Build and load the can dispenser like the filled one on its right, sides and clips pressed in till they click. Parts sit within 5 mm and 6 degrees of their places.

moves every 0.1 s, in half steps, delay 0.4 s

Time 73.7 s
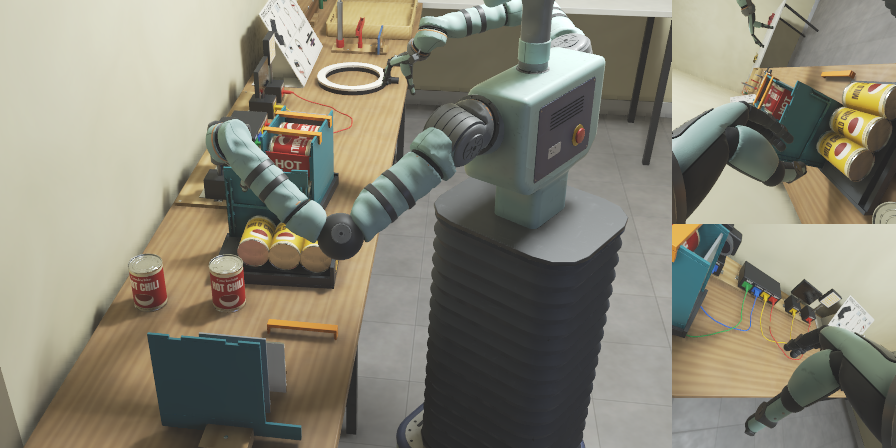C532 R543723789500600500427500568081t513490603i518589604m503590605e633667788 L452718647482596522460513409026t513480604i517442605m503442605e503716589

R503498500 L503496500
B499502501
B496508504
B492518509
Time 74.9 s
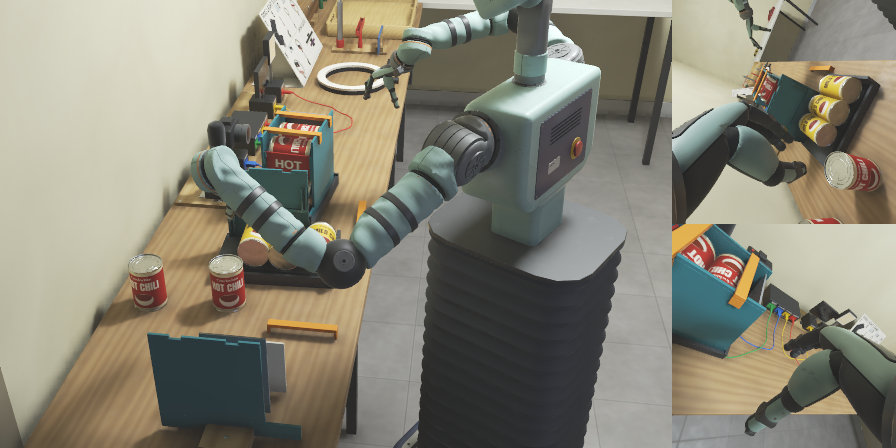C532 R528723763500600500422500562081t513490603i518589604m503590605e620667771 L447718612480596520465512407026t513480604i517442605m503442605e503714562

B474552527
B477546524
B481539521
B486530516
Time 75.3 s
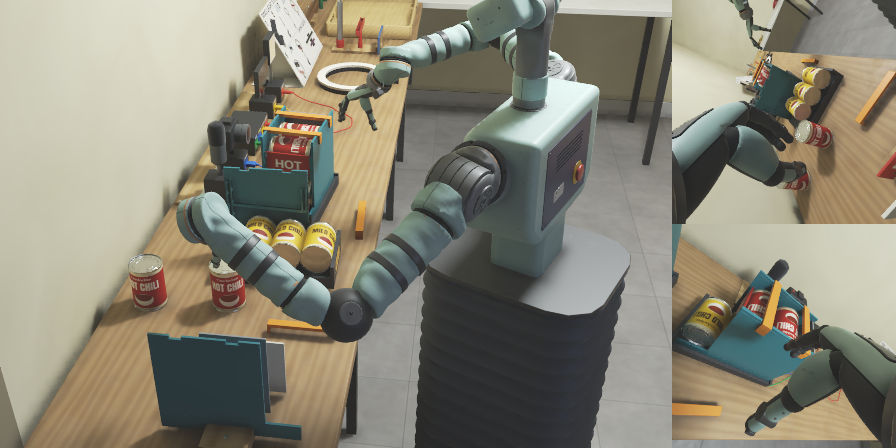C532 R512723728500600500417500555081t513490603i518589604m503590605e603667745 L445718570478596518474513404026t513480604i517442605m503442605e505714526

B490520510
B495509505
hold
hold
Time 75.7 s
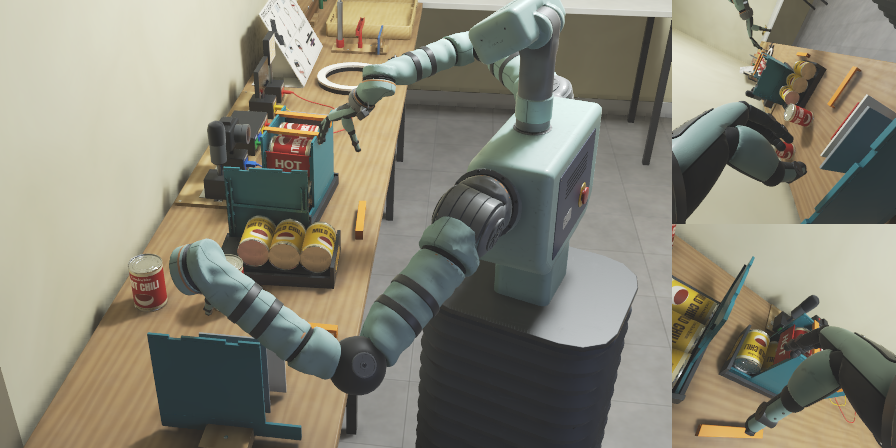C532 R501722699500600500413500549081t513490603i518589604m503590605e590668722 L446718538477596517481513403026t513480604i517442605m503442605e509714497

hold
hold
hold
hold
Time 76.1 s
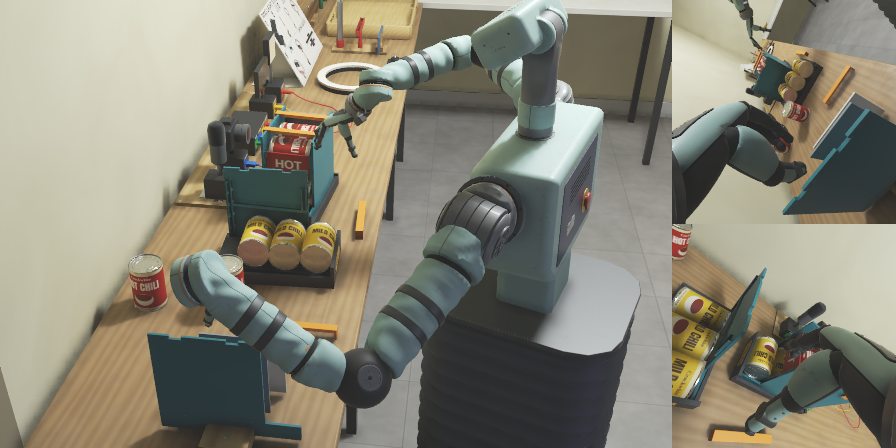C532 R500723695500600500412500548081t513490603i518589604m503590605e588668716 L447718533477596516482512402026t513480604i517442605m503442605e510714489

hold
hold
L505508503
L504522501
